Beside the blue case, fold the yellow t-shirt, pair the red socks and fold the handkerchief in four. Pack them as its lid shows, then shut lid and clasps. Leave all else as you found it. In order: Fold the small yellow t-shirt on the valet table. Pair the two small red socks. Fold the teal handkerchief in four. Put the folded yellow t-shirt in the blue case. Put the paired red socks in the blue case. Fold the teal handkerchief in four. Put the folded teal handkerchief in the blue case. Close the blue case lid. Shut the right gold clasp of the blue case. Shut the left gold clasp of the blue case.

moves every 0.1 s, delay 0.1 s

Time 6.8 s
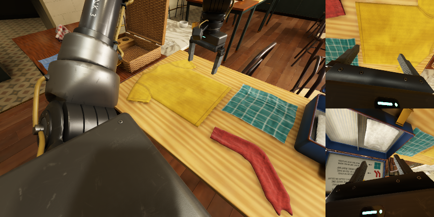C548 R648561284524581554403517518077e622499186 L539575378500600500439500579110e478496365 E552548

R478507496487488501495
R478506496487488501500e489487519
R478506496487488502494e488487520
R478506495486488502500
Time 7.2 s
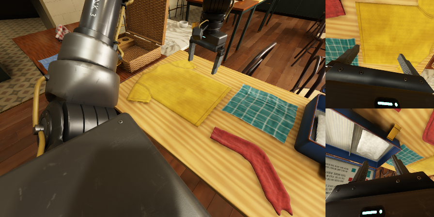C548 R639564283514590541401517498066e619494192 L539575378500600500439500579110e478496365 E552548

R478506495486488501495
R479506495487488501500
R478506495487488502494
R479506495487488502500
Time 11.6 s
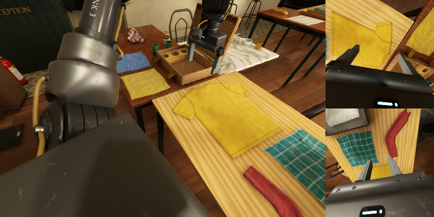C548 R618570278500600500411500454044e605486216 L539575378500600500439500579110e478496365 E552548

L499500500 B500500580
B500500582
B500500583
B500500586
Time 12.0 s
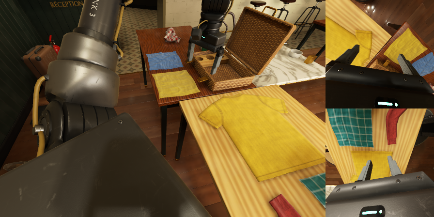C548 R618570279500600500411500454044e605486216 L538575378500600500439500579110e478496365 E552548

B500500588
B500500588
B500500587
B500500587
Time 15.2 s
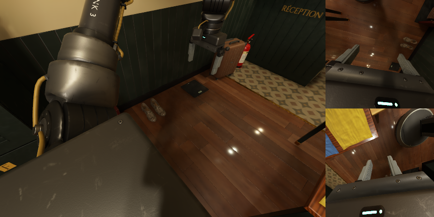C548 R618570278500600500411500454044e605486215 L539575378500600500439500579110e478496365 E552548

B557500500
B549500500
B539500500
B526500500
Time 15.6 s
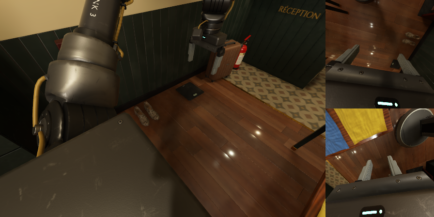C548 R618571278500600500411500454044e604486215 L539575377500600500439500579110e478496364 E552548

B512500500
B503500498
B499500492
B499500485
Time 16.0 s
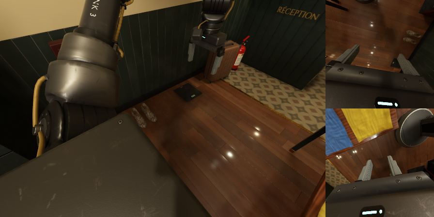C548 R618570278500600500411500454044e605486215 L539575378500600500439500579110e478496365 E552548

B500500477
L503501500 B500500470
R502501499 B500500464
L501499499 B500500458
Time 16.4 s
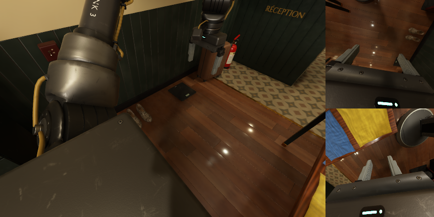C548 R618570278500600500411500454044e605486215 L539575378500600500439500579110e478496365 E552548

R499499498 B500500452
B500500445
R501500499 L501500499 B500500440
B500500436
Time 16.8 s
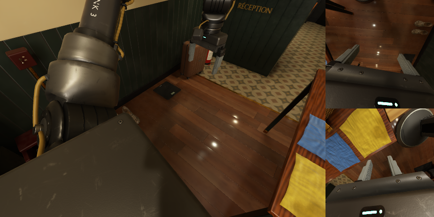C548 R618570278500600500411500454044e605486213 L539575378500600500439500579110e482496365 E552548

B500500431
B500500426
B500500423
B500500420
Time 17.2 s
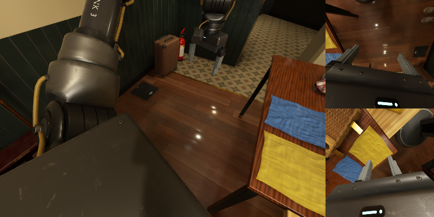C548 R618570278500600500411500454044e606486215 L540575377500600500439500579110e479496365 E552548

B500500419
B500500415
L500499499 B500500413
R500500498 L501499499 B500500413
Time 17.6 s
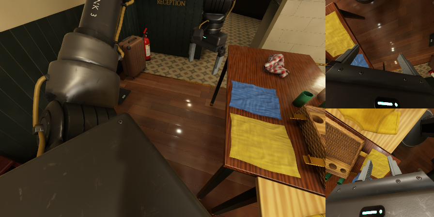C548 R618570278500600500411500454044e606486215 L540575377500600500439500579110e479496365 E552548

B500500412
B500500412
B500500415
B500500416
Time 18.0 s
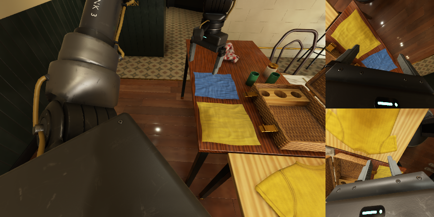C548 R618570277500600500411500454044e605486215 L540575377500600500439500579110e479496365 E552548

B500500417
B500500420
B500500422
B500500426
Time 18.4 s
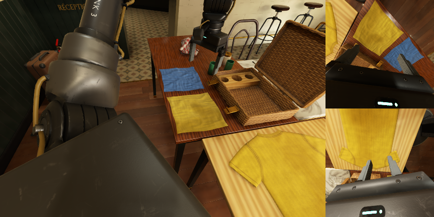C548 R618570277500600500411500454044e606486215 L540575377500600500439500579110e479496365 E552548

L499500500 B500500430
R499499501 B500500435
B500500441
L499500500 B500500447
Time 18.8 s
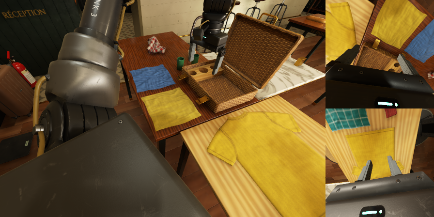C548 R618570278500600500411500454044e605486215 L540575378500600500439500579110e479496365 E552548

B500500452
B500500458
B500500463
L499499500 B500500470
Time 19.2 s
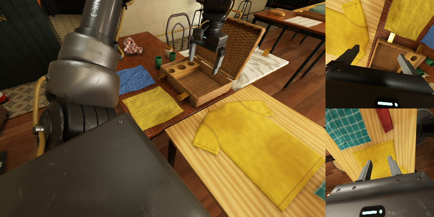C548 R618570278500600500411500454044e605486215 L540575377500600500439500579110e479496365 E552548

R499500501 B500500477
L498500501 B500500485
R499500502 B500500491
hold
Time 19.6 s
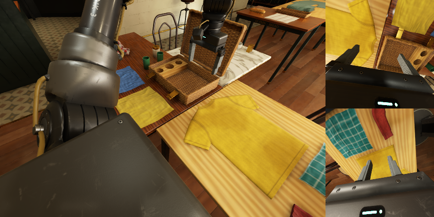C548 R618570278500600500411500454044e605486216 L539575378500600500439500579110e479496365 E552548

hold
hold
E493501
E471504
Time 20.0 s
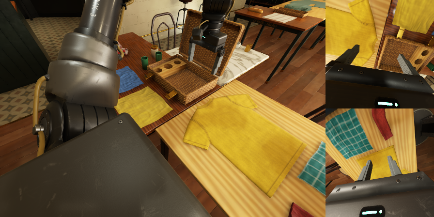C548 R618570278500600500411500454044e605486216 L539575378500600500439500579110e478496365 E552548

E439510
E406516
E384520
E379520
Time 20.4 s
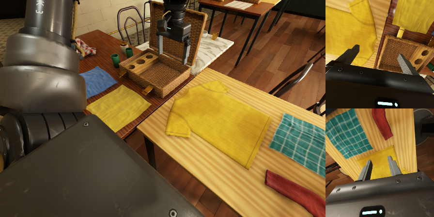C551 R603570308500600500426500432044e607486244 L501574384500600500421500561110e445495355 E537551

E392518
E422513
hold
hold
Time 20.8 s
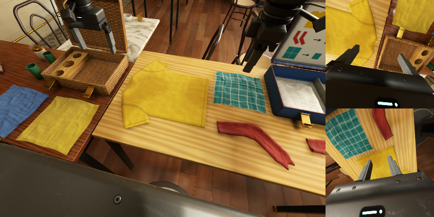C555 R563569345500600500462500408044e593485289 L439573371500600500402500522110e400494323 E512555

hold
hold
hold
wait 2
R497508498 L505508494500507500494
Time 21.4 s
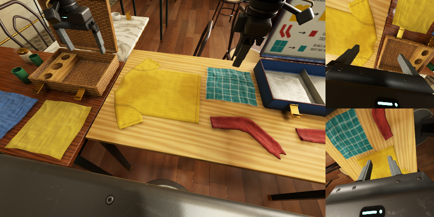C555 R559569348500600500465500406044e591484293 L433573369500600500402500518110e397494319 E510555

R493517496500499500500 L510515489500515500488
R491522495500498500500 L512519486500519500500
R492520496500498500500 L512519487500519500493
R492521495500498500500 L512520486500518500500
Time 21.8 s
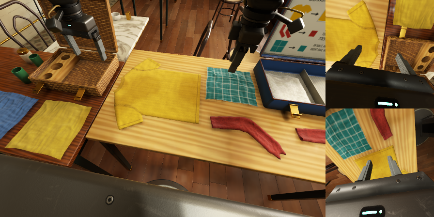C555 R556574347500600500467500406044e592487295 L436578365500600500406500534098e396496319 E510555

R491520495500498500500 L512519486500518500494
R491521495500498500500 L512519485500518500500
R491520496500498500500 L512519486500518499495
R491521496500498500500e497509508 L511518486500518500500
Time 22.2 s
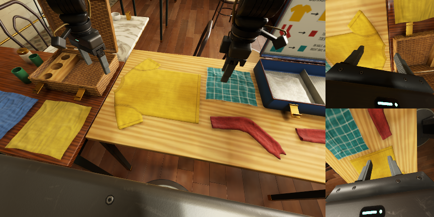C555 R553583345500600500469500405044e592491299 L441586359500600500418499558086e395499322 E510555

R491520496500498501497e497508508 L511518486499518500494
R492521495 L512519486499518500500e502512510
R493521495500499500500 L513519486500518500494e500518512
R492521495500498500500 L512519487500518500500
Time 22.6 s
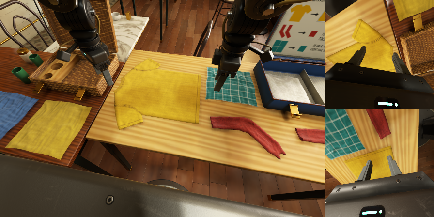C555 R549592343500600500472500404044e591495303 L446594354500600500436500577075e396502325 E510555

R491520496 L511519487500518500494
R491520496500498500500 L512519486500518499500
R491521495500498500500 L512518486500518499494
R492521495500498500500 L512518487500518500500
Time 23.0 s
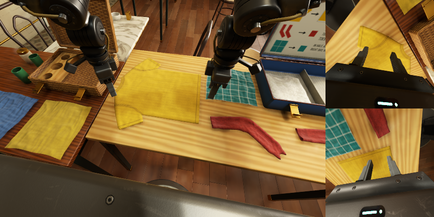C555 R545600341500600500474500403041e589500307 L451602348500600500459500591063e398508329 E510555

R492520496500498500500 L512519486500519500494
R492520496 L513519486500519500500
R492520496500498500500 L512519486500518500494e514507510
R491521495 L512519486500518500500
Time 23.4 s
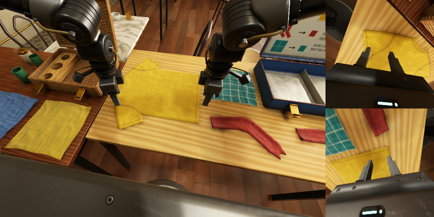C555 R542609340500600500477500403041e587506311 L456610342500600500484500599051e403512333 E510555

R492521495501498500500e490512508 L511518487500518500495
R491521495 L511519486500518500500
R492518496500498500500 L511517487500517500500
R495512497 L507511491500511500500
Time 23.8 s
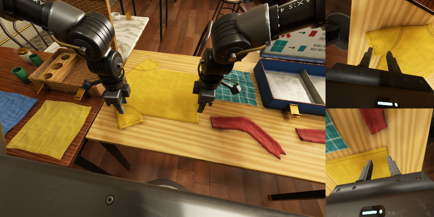C555 R538618338500600500479500402041e583511314 L461618337500600500511500599040e409516337 E510555

L503504497
hold
hold
hold
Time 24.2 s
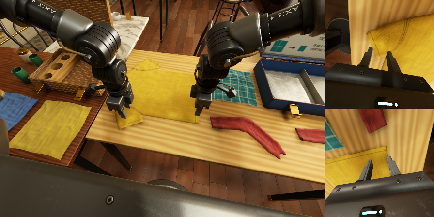C555 R537621337500600500480500402041e582514316 L463621334500600500520500598040e412518339 E510555

hold
R500511500 L500511499
R500522500 L499522497
R500528500 L499528496499499500500
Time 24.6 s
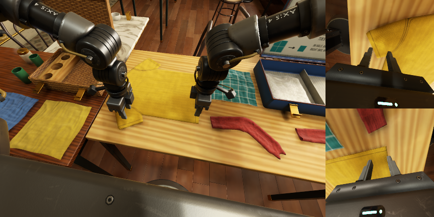C555 R537624337500600500480500402041e582515317 L463624334500600500520500598040e412519340 E510555

R500526501 L499526498
R499523501 L500523498
R500519500 L500519498e497524505
R500511500 L500511499e495518503
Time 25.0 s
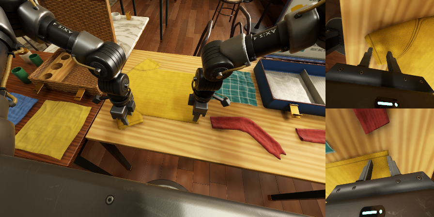C555 R537635337500600500480500402041e581525320 L462635333500600500519501598040e413531343 E510555

hold
hold
hold
hold
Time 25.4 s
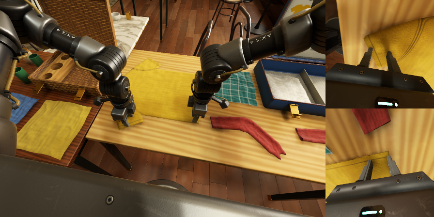C555 R537636337500600500480500402041e581526320 L462636333500600500519500598040e413533343 E510555

hold
R500501500 L500501500
R500502499
R500503499 L500502500
R500502500500500501500 L500502500
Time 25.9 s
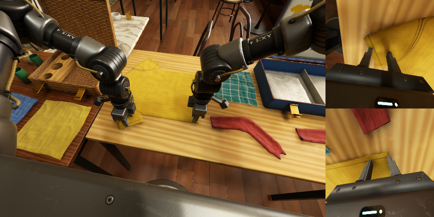C555 R537636337500600500480500402041e581526320 L462636333500600500519500598040e413533343 E510555

R500502500 L500503500
R500503500500500500497 L500503500
R500503500 L500503500
R500503500 L500502500
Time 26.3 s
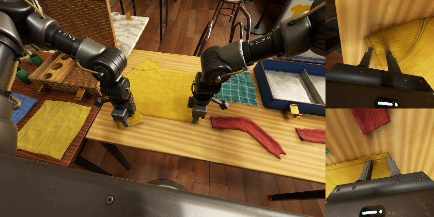C555 R537637337500600500480500402041e581527320 L462637333500600500519500598040e413534344 E510555

L500503500
hold
R500503500 L500502500
hold
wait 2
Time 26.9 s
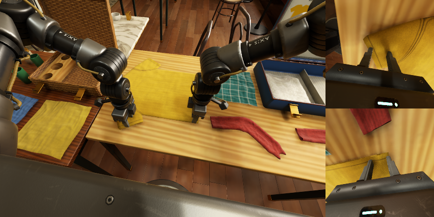C555 R537638338500600500480500402038e581527321 L462638333500600500519500598040e413535344 E510555

R500503500500500500497 L500503500500500500495
L500503501
R501503501499500500494 L500502502500500500490
R500503503 L500502503
R501503503499500500496 L501503503500500500497
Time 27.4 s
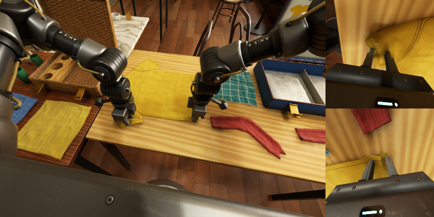C555 R537638338500600500480500402032e581527321 L462638334500600500519500598030e413535344 E510555

L501503503
R501503502500500501496 L501503503500500500496
R501503503 L500503503
R501503503500501500496 L500502503500500500496
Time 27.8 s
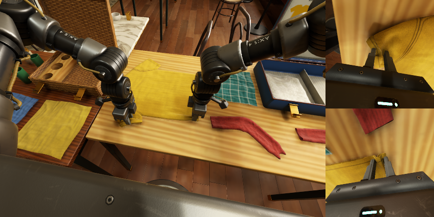C555 R537638339499600501480500402024e581528321 L463638335500600500519500598024e413535344 E510555

R501503503 L500502503
R501503503499500500496 L501503503500500500496
R501503503 L501503503
R501503502500500500496 L501503503500500500495
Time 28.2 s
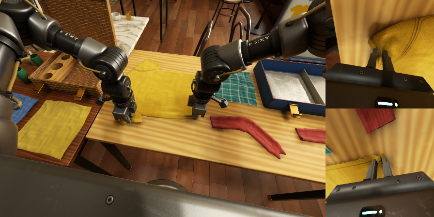C555 R537638340499600500480500402016e581528321 L463638336500600500519500598016e413535344 E510555

R501503502 L500503503
R501503502499500500497 L500502503500500500497
R501503503 L500503504
R501503503500500500495 L500503503500500500495
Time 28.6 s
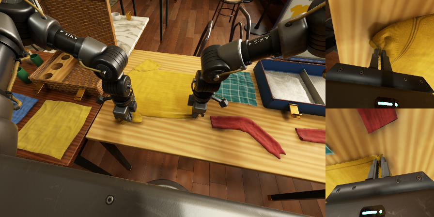C555 R538638341499600500480500402009e581528321 L463638336500600500519500598008e413535344 E510555

R501503503 L500502503
hold
L500503502
hold
